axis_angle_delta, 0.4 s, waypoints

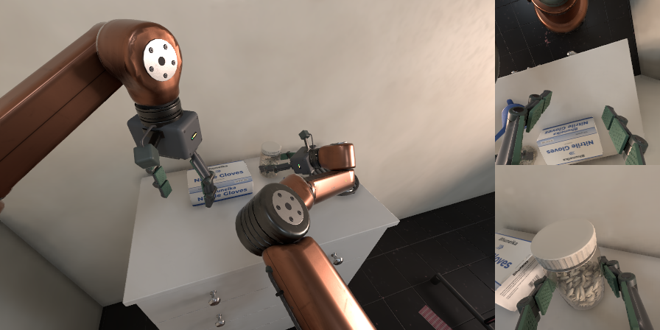R 830 -290 52, 69 52 -50, 60 -80 0, 74. L 580 10 223, 4 -3 -100, 53 85 0, 91. Camera 247 -25 546, 75 -22 -62, -29 -96 0

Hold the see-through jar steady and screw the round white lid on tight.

right position: 0.0 0.0 -0.1; gripper: 10.4
left position: -0.1 0.0 0.0
